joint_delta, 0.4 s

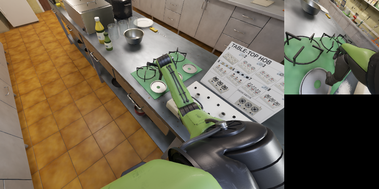R joints 26 25 82 -81 40, 588 -409 80, -1 0 -100, 70 -72 -1, 31, tips 16 13 112, 16 74 108, 6 44 74, -10 40 66. Torso joints 812. Base. Head -26 54. Camera 115 -32 677, 52 -25 -81, -44 -90 0

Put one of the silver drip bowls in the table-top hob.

R478483431607479480t502516494i502490500m500500500r500500500 B500500500 E500500
